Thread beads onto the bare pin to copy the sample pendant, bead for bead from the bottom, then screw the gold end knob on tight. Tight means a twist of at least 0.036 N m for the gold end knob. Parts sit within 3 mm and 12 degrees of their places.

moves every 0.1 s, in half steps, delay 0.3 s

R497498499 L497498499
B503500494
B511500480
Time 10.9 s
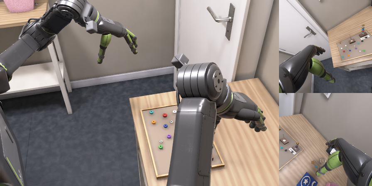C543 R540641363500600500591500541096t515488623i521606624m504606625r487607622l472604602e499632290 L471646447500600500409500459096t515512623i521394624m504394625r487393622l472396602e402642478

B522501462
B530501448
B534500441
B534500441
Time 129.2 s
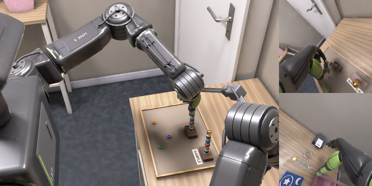C543 R559641331500600500599500517096t515488623i521606624m504606625r487607622l472604602e500632271 L530685422500600500480500402002t517466606i519442608m506456564r490458558l478459552e475619453

L498506501
L498504501
L498502501
hold
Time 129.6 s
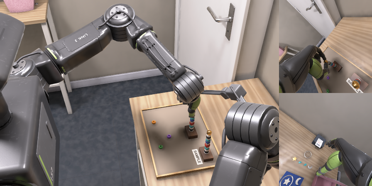C543 R559641331500600500599500517096t515488623i521606624m504606625r487607622l472604602e500632271 L530687422500600500481500402002t517466606i519442608m506456564r490458558l478459552e476620453

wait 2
L498502501500546500500e479490526
L499502503500592500500e454486556
L497500504500612500500e438492573
L496500502500614500500e433502576
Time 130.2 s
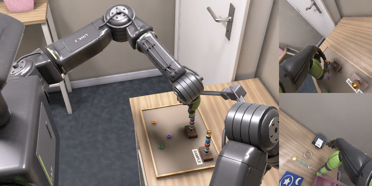C543 R559641331500600500599500517096t515488623i521606624m504606625r487607622l472604602e500632271 L530688422501600500480500402002t517466606i519442608m506456564r490458558l478459552e476620453

L498500501500614500500e429510573
L500500500499612498500e429516564
L499500498499600498500e441512547
L496500497500586500500e459504529
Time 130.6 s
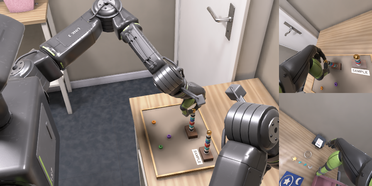C543 R558640331500600500599500517096t515488623i521606624m504606625r487607622l472604602e500632271 L530688422500600500419500441002t517466606i519442608m506456564r490458558l479459552e464618466

L497500499500578500500e473504518
L500500500499574498500e484510512
L500500500497568499500e494520510
L499500498497566499500e502540508
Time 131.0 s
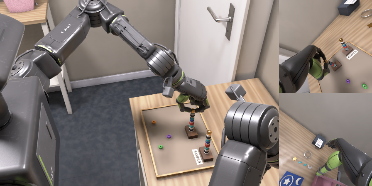C543 R558641331500600500599500517096t515488623i521606624m504606625r487607622l472604602e500632271 L530688422499600500401499511002t517466606i519442608m506456564r490458558l479459552e452620476

L500500500500570500500e510566506
L497500499500576500500e521574497
L497498499500582500500t501498500r500499499e533574486
Re499500498 L496500497500590500500e549564469
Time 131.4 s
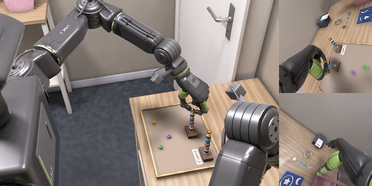C543 R559640331500600500599500517096t515488623i521606624m504606625r487607622l472604602e500632271 L530688422500600500419500559002t517466606i519442608m506456564r490458558l479459552e450624479

L498500496498594501500e562534454
L497500495498566501500e548516461
L496498497500526500500
hold
